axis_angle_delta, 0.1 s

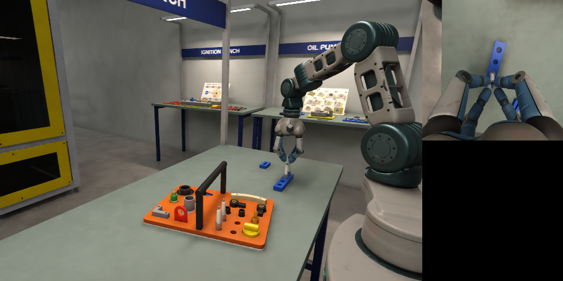R 405 -368 103, 0 0 -100, 88 -48 0, 18, tips 0 -19 155, 16 0 154, 0 17 155, -17 0 154. Base. Camera 131 551 413, 55 -80 -26, -82 -57 1

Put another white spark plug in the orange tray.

position: 0.0 0.0 -2.3; rotation: -0.51 -0.85 0.13 0.1; gripper: 0.3; thumb: 0.0 0.8 -0.4; index: -1.2 0.0 -0.6; middle: 0.0 -1.2 -0.6; ring: 1.2 0.0 -0.6
